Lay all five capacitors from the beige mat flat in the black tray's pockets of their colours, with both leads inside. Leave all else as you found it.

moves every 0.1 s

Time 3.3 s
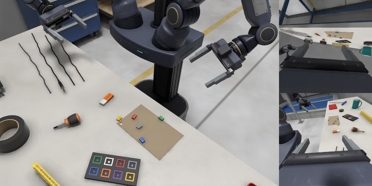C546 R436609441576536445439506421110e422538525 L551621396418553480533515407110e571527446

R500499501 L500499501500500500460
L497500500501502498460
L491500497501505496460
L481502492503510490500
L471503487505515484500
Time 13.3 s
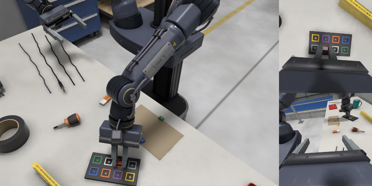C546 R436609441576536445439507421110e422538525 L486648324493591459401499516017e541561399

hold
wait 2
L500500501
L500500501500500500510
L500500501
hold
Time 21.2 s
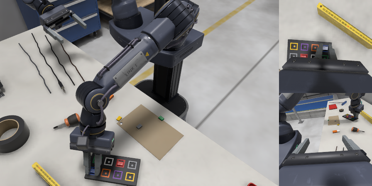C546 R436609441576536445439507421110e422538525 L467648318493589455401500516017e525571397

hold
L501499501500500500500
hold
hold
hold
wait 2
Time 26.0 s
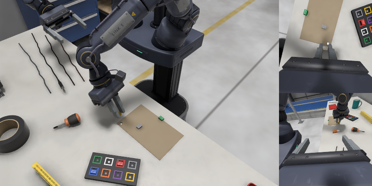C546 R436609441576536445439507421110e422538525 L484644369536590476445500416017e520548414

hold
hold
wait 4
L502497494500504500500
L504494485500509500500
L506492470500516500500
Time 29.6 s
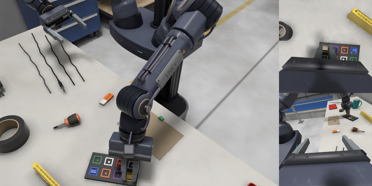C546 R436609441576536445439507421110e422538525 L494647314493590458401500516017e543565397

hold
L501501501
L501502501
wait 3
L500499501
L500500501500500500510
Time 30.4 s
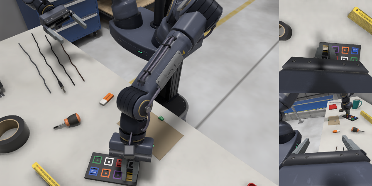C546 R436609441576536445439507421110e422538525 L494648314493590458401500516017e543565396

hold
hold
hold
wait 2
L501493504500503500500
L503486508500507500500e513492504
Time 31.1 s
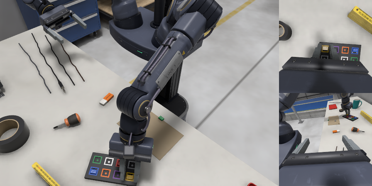C546 R436609441576536445439507421110e422538525 L494648314492590458401500517027e543565397

L509481520499510500500e523482509
L516480532499511500500
L519483541500512500500
L521487544501513500500
L521493546501513500500
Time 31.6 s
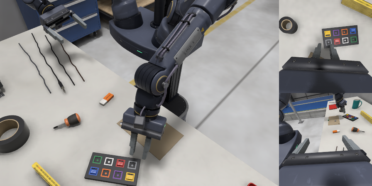C546 R436609441576536445439507421110e422538525 L500640328485590459406500534027e557552406

L522495547500513500500
L522497547500513500500
L522499546501513500500
L521502545501512500500
L521504544500512500500e520487525
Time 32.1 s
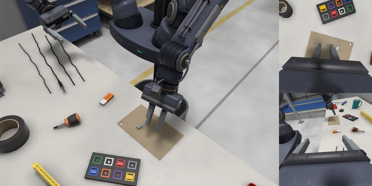C546 R436609441576536445439507421110e422538525 L512639354475590464418500557027e570540421

L518506540500513500500
L515508533501512500500
L510509522501510500500
L505508512500507500500
L502505505500504500500
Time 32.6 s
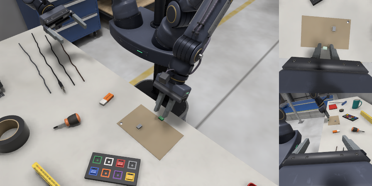C546 R436609441576536445439507421110e422538525 L518643368469590469430500571027e577537428

hold
hold
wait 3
L501500500
hold
hold
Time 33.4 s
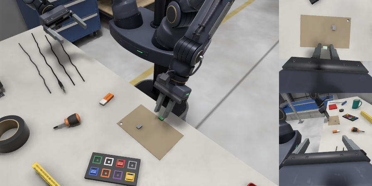C546 R436609441576536445439507421110e422538525 L519644368469590470431500572027e577538428

L500499501
hold
L500500501
L500505501
L500510501500501500500
L500512501
L501510501
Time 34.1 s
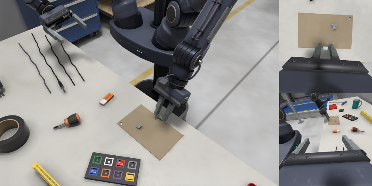C546 R436609441576536445439507421110e422538525 L518648368469590470431500573027e577540425

L500507501
L500504501
hold
L501500501
hold
L500499501500500500487
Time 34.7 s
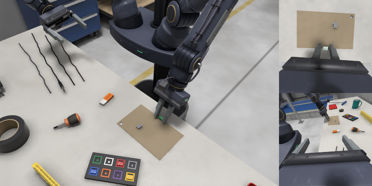C546 R436609441576536445439507421110e422538525 L519650368469590470431500573027e576541424

L500499501
hold
hold
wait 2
L500497501500500500496
L500493501
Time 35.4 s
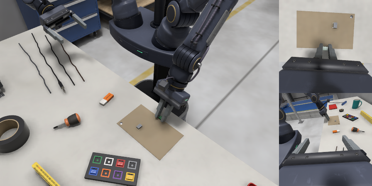C546 R436609441576536445439507421110e422538525 L518650368469590471431500573017e576541424

L501487501
L501483501
L500485501
hold
L500497501
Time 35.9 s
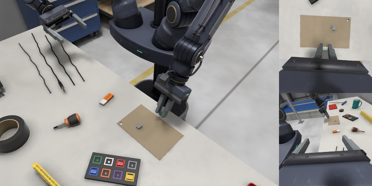C546 R436609441576536445439507421110e422538525 L518644368469590471431500573017e577538428

hold
hold
L495497497500497500500
L488495491500493500500
L477493482500490500500
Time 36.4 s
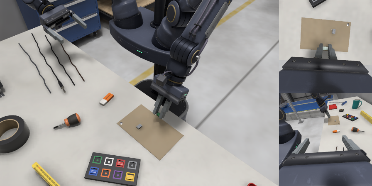C546 R436609441576536445439507421110e422538525 L515642365471590469427500568017e575538427

L468493476500488500500e477507479
L462494472499488500500
L461495470499487500500
L459496469499487500500
L459497469500487500500
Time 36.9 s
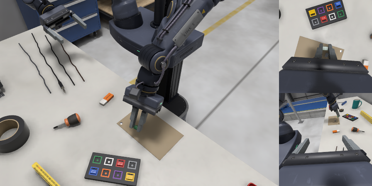C546 R436609441576536445439507421110e422538525 L495641350479590463413500550017e560543414

L460498470500487500500
L460500470499487500500e464523477
L459502469499487500500
L462505470499488500500
L467507475500488501500
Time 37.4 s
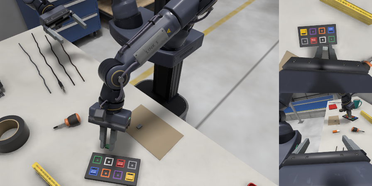C546 R436609441576536445439507421110e422538525 L476642335487591460405500531017e540555402

L473510480500488501500
L483511487499489500500
L492509494499493500500
L499505499499496500500
L501503500
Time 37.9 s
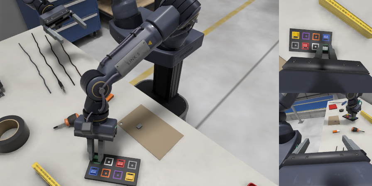C546 R436609441576536445439507421110e422538525 L468647328493590457401500515017e529563399

L501502501500500500500
hold
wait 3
L500500501
hold
L500500500
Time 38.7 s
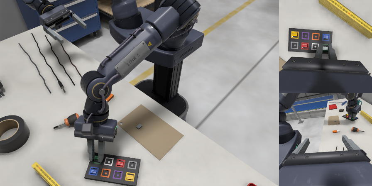C546 R436609441576536445439507421110e422538525 L468647328493590458401500516017e528564399

L500500500
L500501501
L501502501
hold
L501500501
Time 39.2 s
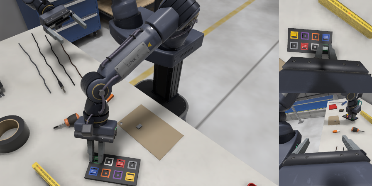C546 R436609441576536445439507421110e422538525 L468648328493590458401500516017e528564399

hold
hold
hold
L500500502500500500510
hold
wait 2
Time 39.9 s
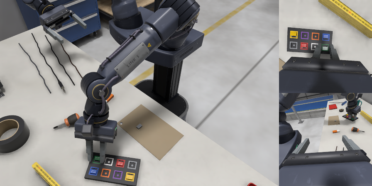C546 R436609441576536445439507421110e422538525 L468649328493590458401500516027e528564399

hold
hold
L503492503500496500500
L508485506500491501500
L519478517500483501500
L530478528501477500500
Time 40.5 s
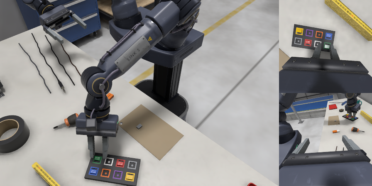C546 R436609441576536445439507421110e422538525 L472644331498590457400499503027e529559402

L538482536501472500500e511469519
L541490538501470500500e511474518
L544496540501468500500e510477517
L543500540501469500500e508481516
L539505536501471499500e506486512
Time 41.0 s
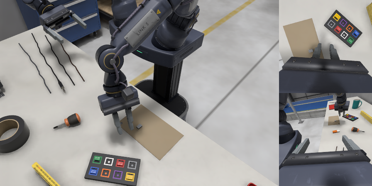C546 R436609441576536445439507421110e422538525 L490639348517591462410499457027e535545412

L532508531501475499500
L520509520501483500500
L512509511501490500500
L505505504500495500500
L502502502
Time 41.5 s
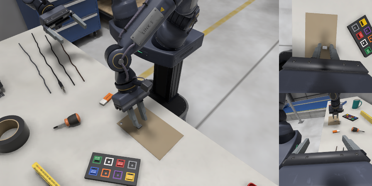C546 R436609441576536445439507421110e422538525 L502643359528591470429499430027e536542414

hold
hold
L500505501501501500500
L500511501
L501513501500501500500
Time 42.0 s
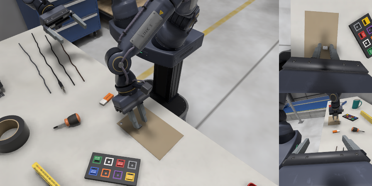C546 R436609441576536445439507421110e422538525 L502647360528591471428500430027e535543413

L501511501
L500507501
L500504501
L500502500
hold
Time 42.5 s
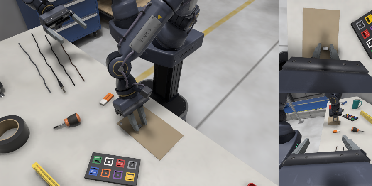C546 R436609441576536445439507421110e422538525 L502650359528591470428500431027e534545412

hold
L501499501500500500487
hold
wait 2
L500499501
L500495501
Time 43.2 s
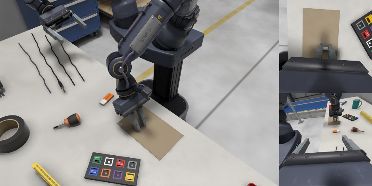C546 R436609441576536445439507421110e422538525 L502650359528591470428500431017e534545412

L500490501500500500496
L500485501
L501483501
L501488501
L500495501
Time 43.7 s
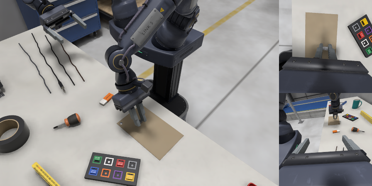C546 R436609441576536445439507421110e422538525 L502644360528591471428500431017e535542414

hold
hold
L500496495500504500500
L499493488500509500500
L496492476500516500500
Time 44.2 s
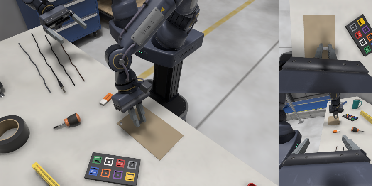C546 R436609441576536445439507421110e422538525 L501642357527591469424500435017e536542414

L494493466499523500500
L492494458499528501500e512512487
L492497456500530501500
L492501456500531500500
L492504458499531500500
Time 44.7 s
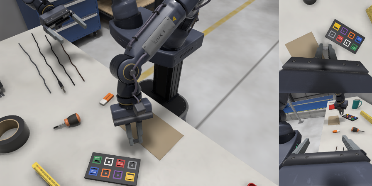C546 R436609441576536445439507421110e422538525 L498641336509592461403500477017e541549407

L493508465499528501500
L495512472499524501500
L496512484499517500500
L498509494500510500500
L499506500
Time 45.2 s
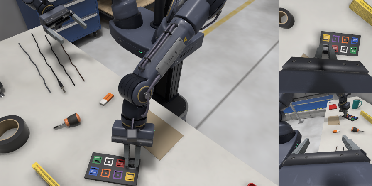C546 R436609441576536445439507421110e422538525 L495646324494591460401500514017e545558401

L500503501
hold
hold
hold
hold
hold
L500499502
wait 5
L500500501
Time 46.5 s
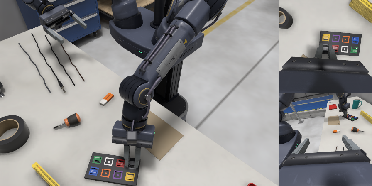C546 R436609441576536445439507421110e422538525 L495647324494591460401500515017e546559400

hold
L500501501
L500502501
hold
hold
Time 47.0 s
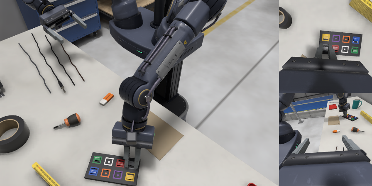C546 R436609441576536445439507421110e422538525 L495648324494591460401500515017e545559400

hold
hold
L501498501
L501497501
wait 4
L501500501
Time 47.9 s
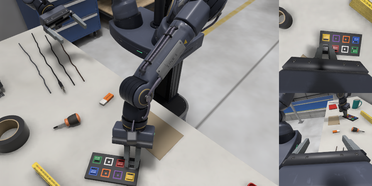C546 R436609441576536445439507421110e422538525 L495648324494591460401500515017e545559400

L501501501
hold
L500500502
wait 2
L500499501
L500500501500500500510
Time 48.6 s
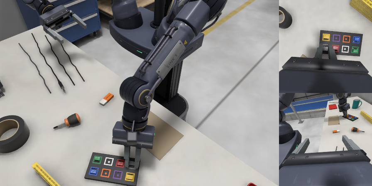C546 R436609441576536445439507421110e422538525 L495649324494591460401500515017e545559400

hold
hold
hold
hold
hold
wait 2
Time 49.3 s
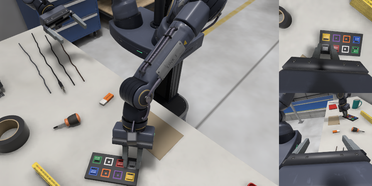C546 R436609441576536445439507421110e422538525 L495649324494591460401500515027e545559400

L500493502
L501487502
L501476505499501500500
L503470509499501500540e509485510
L505466515499500500540e512481514
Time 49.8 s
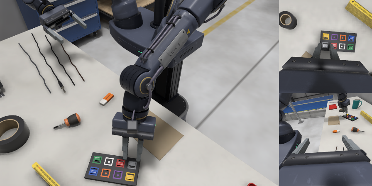C546 R436609441576536445439507421110e422538525 L496639326493591459401500516027e547554403

L508468519499500500540
L508473521500500500540
L507480519500500500540
L505486515500500500540
L504491510500500500540
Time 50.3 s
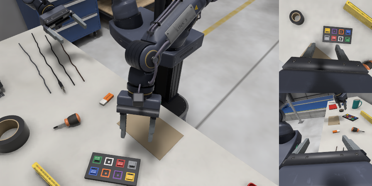C546 R436609441576536445439507421110e422538525 L499628335493591458401500516073e553544412

L502496505500500500540
L501499502500500500530
hold
hold
hold
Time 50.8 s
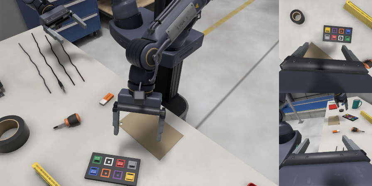C546 R436609441576536445439507421110e422538525 L499628336493591458401500516110e553544413

hold
hold
hold
hold
hold
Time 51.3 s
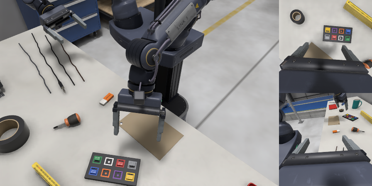C546 R436609441576536445439507421110e422538525 L499628336493591458401500516110e553544413

done
